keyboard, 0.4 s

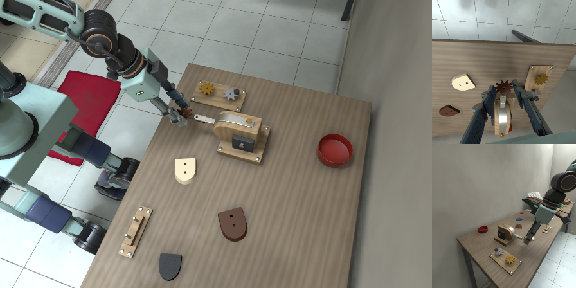R -131 662 451, 40 92 -1, 2 0 100, 43. Base. Camera 746, -5 88 47, 100 6 0

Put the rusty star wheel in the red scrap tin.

> d36 r63 s8 k1 e2 l1 x10
